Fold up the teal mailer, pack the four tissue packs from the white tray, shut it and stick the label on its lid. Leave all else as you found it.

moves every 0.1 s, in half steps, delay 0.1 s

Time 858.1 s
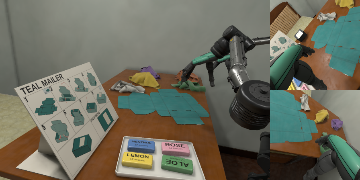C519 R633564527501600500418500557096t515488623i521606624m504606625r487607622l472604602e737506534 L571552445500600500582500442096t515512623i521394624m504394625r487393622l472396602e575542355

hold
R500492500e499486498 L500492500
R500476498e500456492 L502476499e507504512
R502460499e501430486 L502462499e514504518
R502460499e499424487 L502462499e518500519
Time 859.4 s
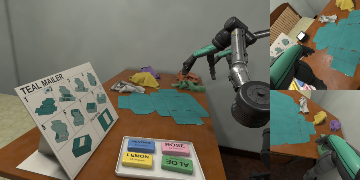C519 R633556527501600500418501558096t515488623i521606624m504606625r487607622l472604602e736490531 L571545445500600500582500442096t515512623i521394624m504394625r488393622l472396602e578544361

B512481526
B521469543
B529459556
B534453564
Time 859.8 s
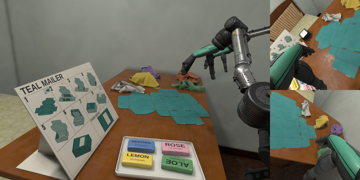C519 R624556532501600501413500550096t515488623i521606624m504606625r487607622l472604602e728490543 L569545445500600501586501450096t515512623i521394624m504394625r487393622l472396602e583544362

B535451567
B534454565
B530459558
B523467546
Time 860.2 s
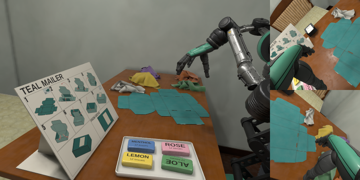C519 R602557545501600500405501533096t515488623i521606624m504606625r487607622l472604602e702490573 L564545449500600500594500467096t515512623i521394624m504394625r487393622l472396602e594544368

B515478530
B506491513
hold
hold
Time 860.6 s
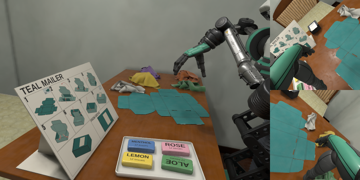C519 R592557548501600500403501525096t515488623i521606624m504606625r487607622l472604602e687490586 L562545449500600500597500474096t515512623i521394624m504394625r488393622l472396602e599544371

hold
hold
hold
hold
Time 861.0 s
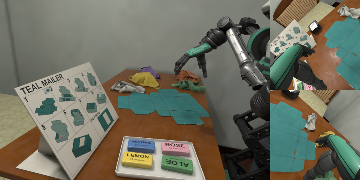C519 R593556547501600500403501526096t515488623i521606624m504606625r487607622l472604602e687490586 L562545448500600500597500474096t515512623i521394624m504394625r487393622l472396602e599544371

hold
hold
Lm500501500
Li498500500m500515500r500508501l500502501
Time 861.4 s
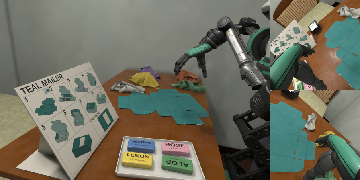C519 R593556547501600500403501526096t515488623i521606624m504606625r487607622l472604602e687490586 L562545448500600500597500474096t515512623i521394624m504394625r487393622l472396602e599544371

Li496500500m500547485r500538496l502520507
Li495500500m501555465r502563471l505551498
Lm502541453r502553450l507561471
Li498500500m502517465r502525452l505540452
